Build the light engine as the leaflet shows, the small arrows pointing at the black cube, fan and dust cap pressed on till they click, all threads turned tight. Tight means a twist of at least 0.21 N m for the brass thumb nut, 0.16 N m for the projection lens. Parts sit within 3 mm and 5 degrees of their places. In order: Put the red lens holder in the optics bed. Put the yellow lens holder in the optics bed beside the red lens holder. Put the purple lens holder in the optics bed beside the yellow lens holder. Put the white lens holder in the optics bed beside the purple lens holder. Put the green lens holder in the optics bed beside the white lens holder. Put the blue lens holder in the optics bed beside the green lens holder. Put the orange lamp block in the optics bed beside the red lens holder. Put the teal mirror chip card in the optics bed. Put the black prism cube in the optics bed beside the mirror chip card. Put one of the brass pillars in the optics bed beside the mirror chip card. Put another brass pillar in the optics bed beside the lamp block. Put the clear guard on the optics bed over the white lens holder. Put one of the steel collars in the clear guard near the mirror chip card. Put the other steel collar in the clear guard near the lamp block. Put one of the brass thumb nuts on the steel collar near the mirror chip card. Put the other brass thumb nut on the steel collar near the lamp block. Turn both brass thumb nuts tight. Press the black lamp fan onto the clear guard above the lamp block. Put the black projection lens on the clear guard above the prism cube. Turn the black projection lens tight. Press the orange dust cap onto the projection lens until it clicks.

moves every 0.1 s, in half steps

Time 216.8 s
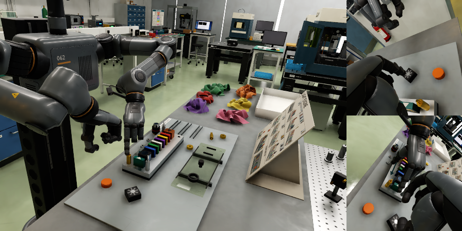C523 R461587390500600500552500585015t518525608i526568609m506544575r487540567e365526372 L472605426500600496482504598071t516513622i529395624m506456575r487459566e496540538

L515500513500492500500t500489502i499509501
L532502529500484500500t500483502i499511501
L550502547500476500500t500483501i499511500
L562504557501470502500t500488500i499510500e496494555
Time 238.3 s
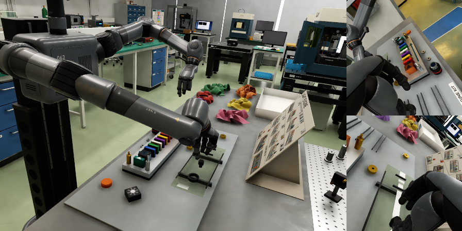C523 R536613433500600501561499580030t517523624i526570624m506570625r487540567e438548406 L518588521499600500527500596014t517475624i525433624m506456575r487460566e463522597

hold
R500500500
hold
hold
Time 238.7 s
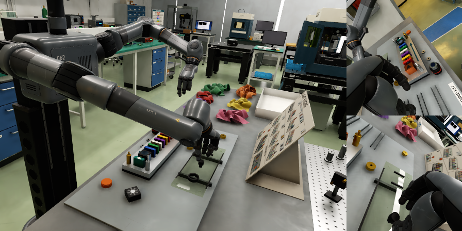C523 R536613432500600500561500579030t517523624i526570624m506570625r487540567e439548406 L518588521499600500527500596014t517475624i525433624m506456575r487460566e463522597

R500508500
R498518501
R498526501
R500530500t500503500i500498500m500497500
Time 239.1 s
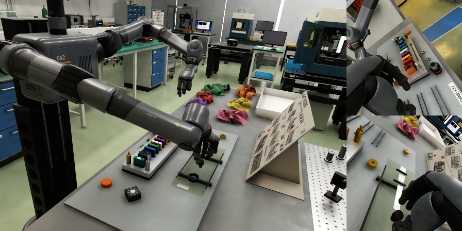C523 R536617432500600500561500579030t517523624i526570624m506570625r487540567e439550407 L518588521499600500527500596014t517475624i525433624m506456575r487460566e463522597

R500526500t500505499i500499500m500498499
R500518500t501512497i500496499m500495498r500500498
R498510501t500502500i500500501m500499500r500501500
Rt501505499i500497500m500497500r500500499
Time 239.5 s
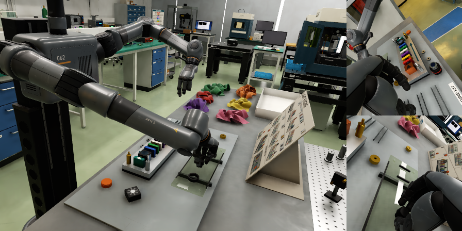C523 R536621432500600500561500579021t517530623i525568625m506567624r487540566e439553408 L518588521499600500527500596014t517475624i525433624m506456575r487460566e463522597

Rt501509498i500495499m500496499r500500497
Rt500499501i500497500m500499501r500500501
Rt500496501i500496500m500497501
Ri500502500m500497501
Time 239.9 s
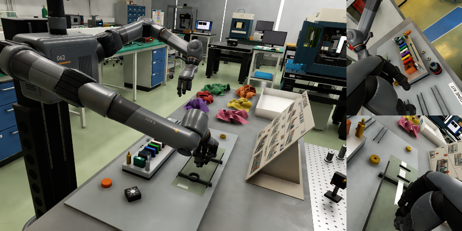C523 R536621432500600500561500579017t517531623i525565625m506565625r487540566e439553408 L518588521499600500527500596014t517475624i525433624m506456575r487460566e463522597

Ri500502500m500495500
Rm500497500
Rt500510498i500494499m500496498r500500499
Rt501519494i499489497m500492496r500500497
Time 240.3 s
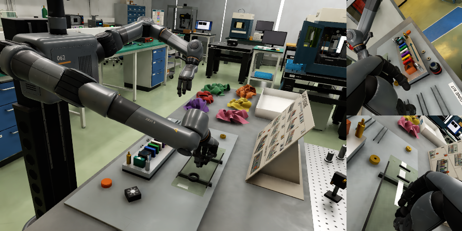C523 R536621432500600500561500579014t517532623i525564624m506561624r487541566e439553408 L518588521499600500527500596014t517475624i525433624m506456575r487460566e463522597

Rt502526491i499486496m500489494
Rt502515495i499492498m500493497r500500497
Rr500500497
Rr500500497
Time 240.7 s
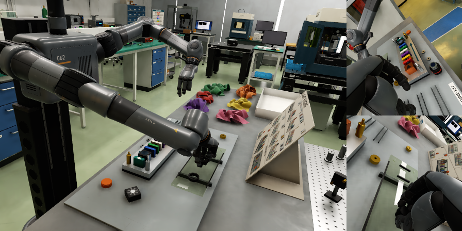C523 R536621432500600500561500579011t517534622i525563624m506560624r487541563e439553408 L518588521499600500527500596014t517475624i525433624m506456575r487460566e463522597

Rm500493497r500500497
hold
Rt502515495i499491497r500500497
hold
Rt502516494i499490497m500491496r500501497
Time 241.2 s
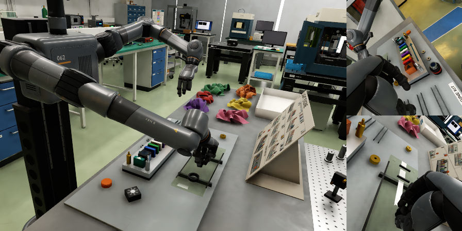C523 R536621432500600500561500579011t517534623i525563624m506560624r487541559e439553408 L518588521499600500527500596014t517475624i525433624m506456575r487460566e463522597

hold
R500498500r500501499
R500494500m500492497r500501499
R500490500
R499484498502500499500t503518494i499490497
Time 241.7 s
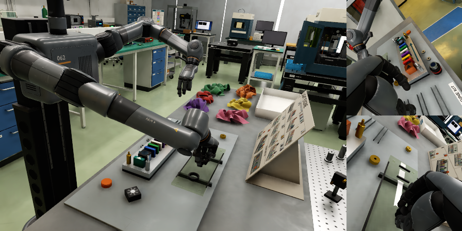C523 R536620432500600500561500579011t517534622i525562624m506560624r487542557e439553408 L519588521499600500527500596014t517475624i525433624m506456575r487460566e463522597

R499478498504500498500t503520493i499488497m500490496r500501500
R500474500505500497500t503522492i499487496m500489495
R500468500505500497500i499485495m500488495
R499466498505500497500
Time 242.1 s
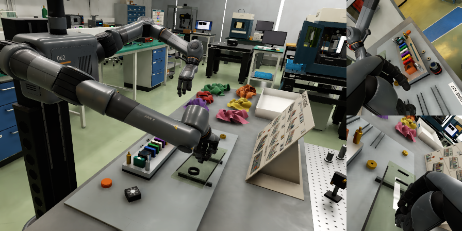C523 R536616432501600503561497579010t517535622i525563625m506560624r486543556e438550406 L519588521499600500527500596014t517475624i525433624m506456575r487460566e463522597

R499464498505500497500
R499470498505500497500
R498478501
R499488498
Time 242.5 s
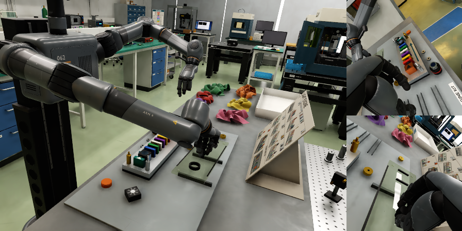C523 R536610432503600507561493579010t517535622i525563625m506559625r486543556e437548403 L519588521499600500527500596014t517475624i525433624m506456575r487460566e463522597

hold
hold
R498498501
hold
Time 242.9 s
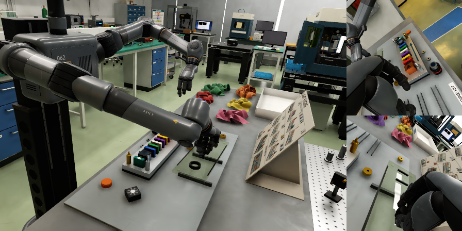C523 R536609431503600507561493579010t517535622i525563625m506559625r486543556e437548403 L519588521499600500527500596014t517475624i525433624m506456575r487460566e463522597

R498494501502500499500
R500482500
R499470498504500498500
R497456499506500499500
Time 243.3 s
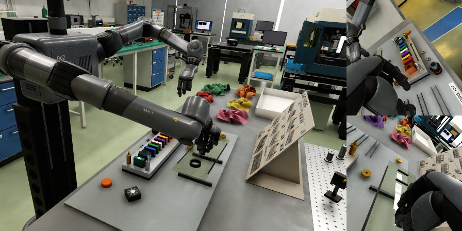C523 R536606431503600508561492579010t517535622i525563625m506559625r486543556e436546403 L519588521499600500527500596014t517475624i525433624m506456575r487460566e463522597

R494450501506500499500
R485454505504500500500
R468466512
R452480520502498499500
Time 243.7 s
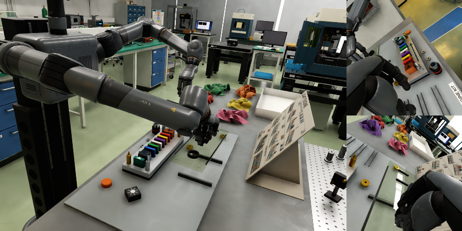C523 R533598433503599511561490579010t517535623i525563625m506559625r486543556e433540398 L519588521499600500527500596014t517475624i525433624m506456575r487460566e463522597

R441488525502498499500
R434496528
R434496528
R434496528
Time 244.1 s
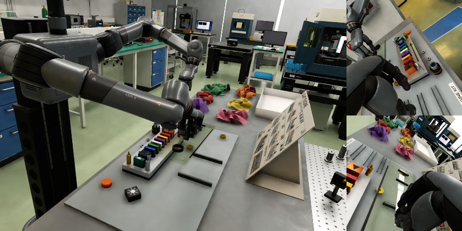C523 R519597438504599511560489579010t517535623i525563625m506559625r486543556e423534388 L518588521499600500527500596014t517475624i525433624m506456575r487460566e463522597

R434496528501498502500
R434498528501496502500
R434498528
R434496528
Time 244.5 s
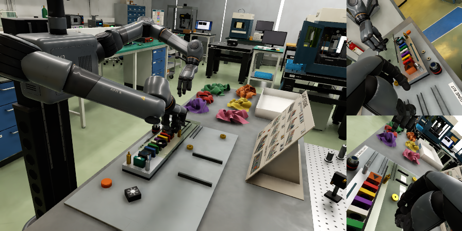C523 R505597444503599511559489580010t517535623i525563625m506559625r486543556e415529383 L519588521499600500527500596014t517475624i525433624m506456575r487460566e463522597

R436498528
R444502523500498500500
R457506517
R474510511
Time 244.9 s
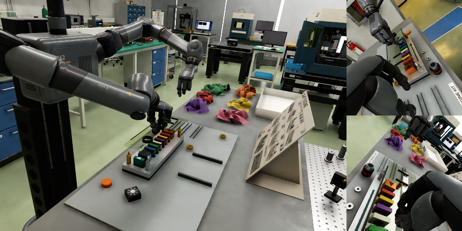C523 R493598449503599511558489581010t517535623i525563625m506559625r486543556e409526380 L518588521499600500527500596014t517475624i525433624m506456575r487460566e463522597

R489510505
R496506502
R498502501
hold
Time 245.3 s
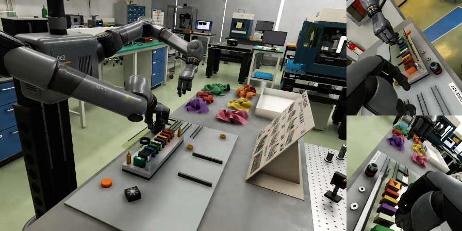C523 R492600450503599511558490581010t517535623i525563625m506559625r486543556e408527380 L519588521499600500527500596014t517475624i525433624m506456575r487460566e463522597

hold
hold
R500500500
R500502500
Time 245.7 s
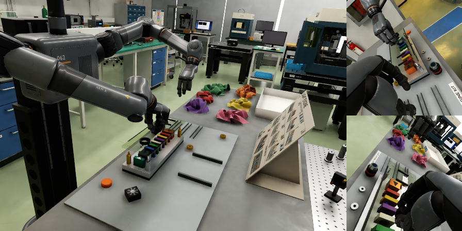C523 R492600450503599511558490581010t517535623i525563625m506559625r486543556e408527380 L519588521499600500527500596014t517475624i525433624m506456575r487460566e463522597

R498504501502498499500
R498504501
hold
hold
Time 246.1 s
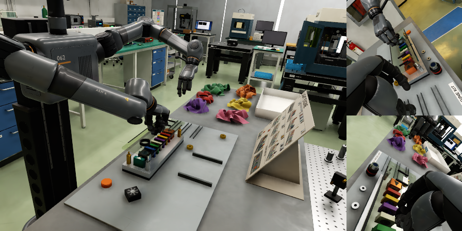C523 R492601450503599511558489581010t517535623i525563625m506559625r486543556e409528379 L519588521499600500527500596014t517475624i525433624m506456575r487460566e463522597

R500498500
hold
Rt502520492i499484494
hold
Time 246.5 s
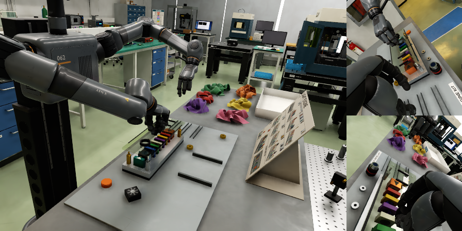C523 R492602450503599511558489581010t517535622i525563625m506559625r486543556e409528379 L519588521499600500527500596014t517475624i525433624m506456575r487460566e463522597

R498498501
R498500501
R498502501
R500504500
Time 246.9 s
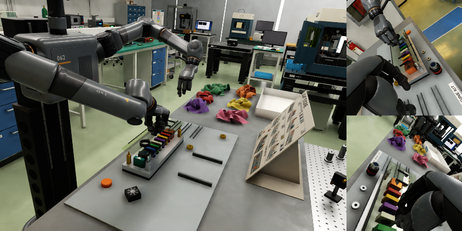C523 R492602450503599511558489581010t517534623i525562625m506559625r486543556e409528379 L518588521499600500527500596014t517475624i525433624m506456575r487460566e463522597

R500506500
R500506500
hold
R499500498
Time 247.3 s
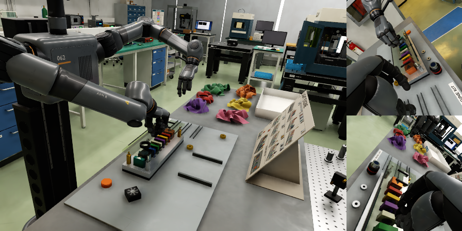C523 R492604450503599511558489581010t517534623i525562625m506559625r486543556e409529379 L519588521499600500527500596014t517475624i525433624m506456575r487460566e463522597

R497500499
hold
hold
hold
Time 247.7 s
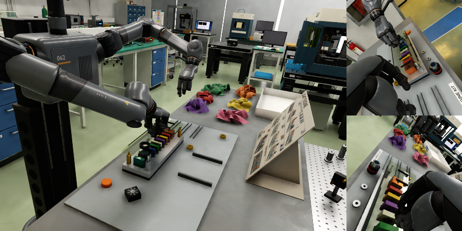C523 R492604450503599511558489581010t517534623i525562625m506559625r486543556e409529379 L519588521499600500527500596014t517475624i525433624m506456575r487460566e463522597

R500498500
R501500502500502500500
R501502502
R498504501498500501500
R498506501
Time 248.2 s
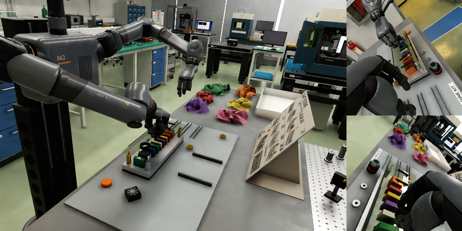C523 R492605450503599511558490581010t517534623i525562625m506559625r486543556e410529380 L519588521499600500527500596014t517475624i525433624m506456575r487460566e463522597

R500506500
R500508500
R500508500
R498506501
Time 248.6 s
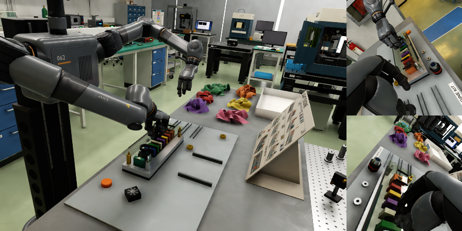C523 R492607450503599510558490581010t517534623i525562625m506559625r486543556e410530380 L519588521499600500527500596014t517475624i525433624m506456575r487460566e463522597

R498502501
R498500501
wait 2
R500500500t501510497i499492497m500494497
Rt499500500i500499500m500499500
Rt500499500i500501500m500501500
Rt500499500i500502500m500502500
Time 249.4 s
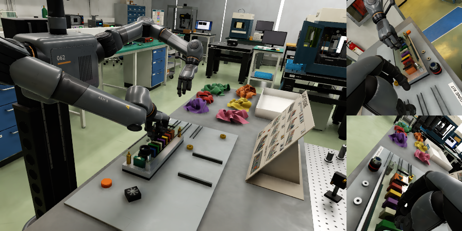C523 R492608450503599511558490581013t517532623i525563625m506560625r486543556e410531380 L518588521499600500527500596014t517475624i525433624m506456575r487460566e463522597

Rt500499500i500502500m500502500
Rt500498500i500503500m500503500
Rt500491500i501507500m500510500r500498504
Ri501505499m500510499r500497506
Rt500494501i500503500m500507500r500497507
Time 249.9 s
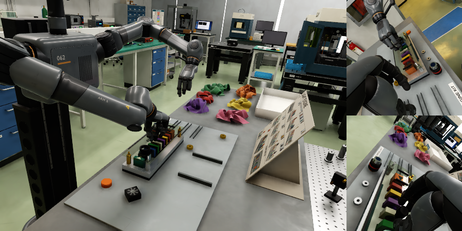C523 R492608450503599511558490581024t517527623i525569625m506567625r487542558e410531380 L518588521499600500527500596014t517475624i525433624m506456575r487460566e463522597

Rm500502500r500499506
Rr500500504
Rm500499500
Rr500500501
Rr500500501
hold
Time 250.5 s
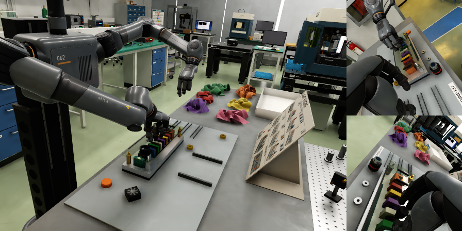C523 R492608450503599511558490581030t517523624i526570625m506570625r487540566e410531380 L518588521499600500527500596014t517475624i525433624m506456575r487460566e463522597

R499494498
R500482500
R500468500
R498456501
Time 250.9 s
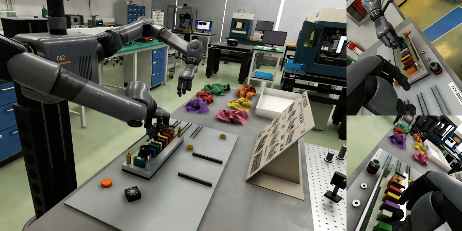C523 R492603450503599511558490581030t517523624i526570625m506570625r487540567e410529380 L518588521499600500527500596014t517475624i525433624m506456575r487460566e463522597

R498446501
R500440500
R500440500
R500448500
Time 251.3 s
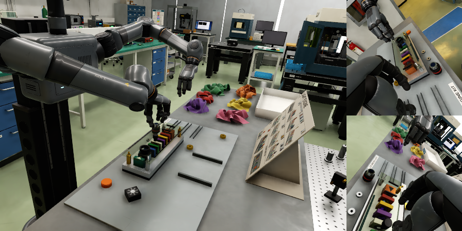C523 R492591450503599510558490581030t517523624i526570625m506570625r487540567e407523380 L518588521499600500527500596014t517475624i525433624m506456575r487460566e463522597

R501464502
hold
hold
hold
R499500498
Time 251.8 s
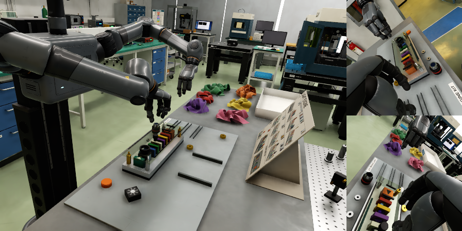C523 R492588450503599510558490581030t517523624i526570625m506570625r487540567e406521380 L518588521499600500527500596014t517475624i525433624m506456575r487460566e463522597

hold
R500498504502500499500
R504494513505498497500e504498503
R509488527510496493500e506498504
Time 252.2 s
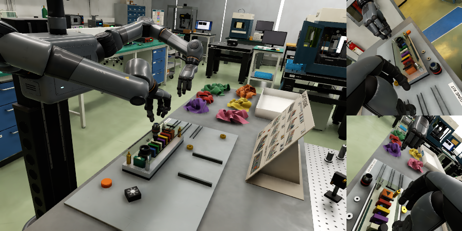C523 R492587451503599512558488581030t517523624i526570625m506570625r487540567e406521380 L518588521499600500527500596014t517475624i525433624m506456575r487460566e463522597

R515482539513496491500
R519476551519498488500
R522470558523498484500e517522503
R527464563527498482500e517522503
